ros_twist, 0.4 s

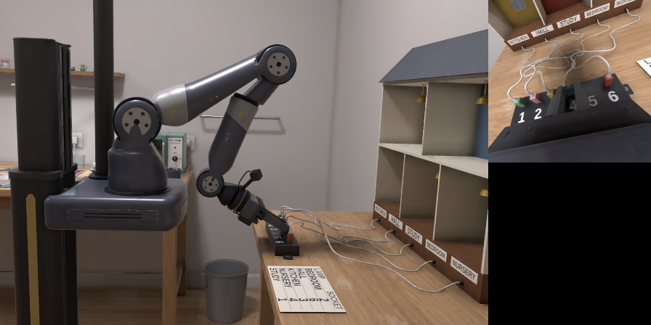R 432 27 830, 86 2 -50, 2 -100 0, 21. Base. Camera 265 -1107 1158, 5 99 -14, 100 -5 3

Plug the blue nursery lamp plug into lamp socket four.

twist: {linear: {x: -0.010, y: 0.001, z: 0.014}, angular: {x: 0.00, y: 0.00, z: 0.00}}
gripper: {position: 0.028}
cmd_vel: {linear: {x: 0.000, y: 0.000}, angular: {z: 0.000}}
